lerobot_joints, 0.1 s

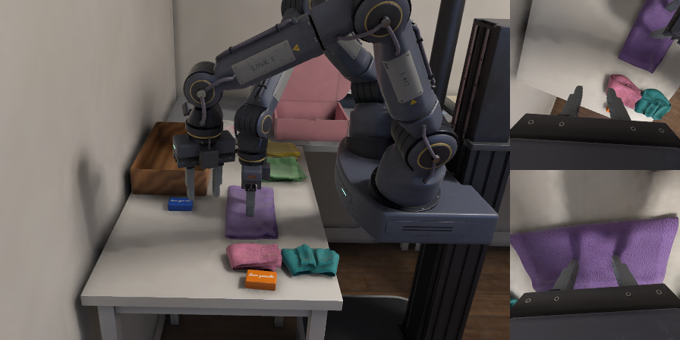R joints -38 61 -2 92 -22 42 55, 416 81 792, 0 0 -100, -1 -100 0, 56. L joints 7 30 1 87 -18 60 -68, 515 278 932, 3 -8 -100, -94 -34 0, 40. Torso joints 480. Base. Camera 440 1113 1371, -3 -91 -42, -100 2 3
{"right_j1.pos": -37.8, "right_j2.pos": 60.6, "right_j3.pos": -2.1, "right_j4.pos": 91.9, "right_j5.pos": -21.9, "right_j6.pos": 41.7, "right_j7.pos": 55.1, "right_grip.pos": 51, "left_j1.pos": 6.7, "left_j2.pos": 30.2, "left_j3.pos": 1.1, "left_j4.pos": 87.0, "left_j5.pos": -18.0, "left_j6.pos": 60.5, "left_j7.pos": -67.9, "left_grip.pos": 37, "t1.pos": 480.0, "forward.pos": 0.0, "left.pos": 0.0, "turn_left.pos": 0.0}

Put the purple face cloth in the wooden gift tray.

{"right_j1.pos": -37.8, "right_j2.pos": 60.9, "right_j3.pos": -2.2, "right_j4.pos": 91.8, "right_j5.pos": -21.9, "right_j6.pos": 41.5, "right_j7.pos": 55.1, "right_grip.pos": 51, "left_j1.pos": 6.7, "left_j2.pos": 30.2, "left_j3.pos": 1.1, "left_j4.pos": 86.9, "left_j5.pos": -18.0, "left_j6.pos": 60.5, "left_j7.pos": -67.9, "left_grip.pos": 37, "t1.pos": 479.9, "forward.pos": 0.0, "left.pos": 0.0, "turn_left.pos": 0.0}
